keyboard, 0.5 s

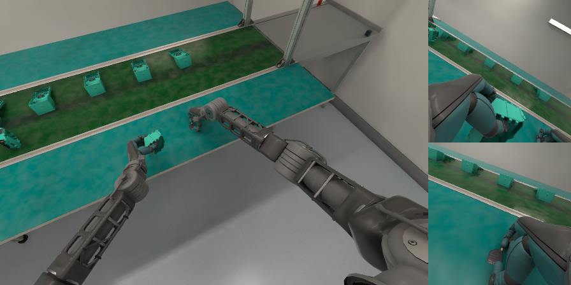R -100 750 551, -24 96 -15, -47 1 88, 17, tips 17 24 106, 17 69 107, 6 43 74, -10 40 66. L -235 627 393, 46 46 76, 86 0 -51, 20, tips 15 -29 124, 20 -62 125, 3 -64 125, -13 -68 121. Base. Camera 746, 0 85 52, 100 0 0

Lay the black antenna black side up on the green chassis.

R> f1 x4 thumb 0 1 0 index 0 -4 -1 middle 0 0 -2 ring 0 0 -2 L> x15
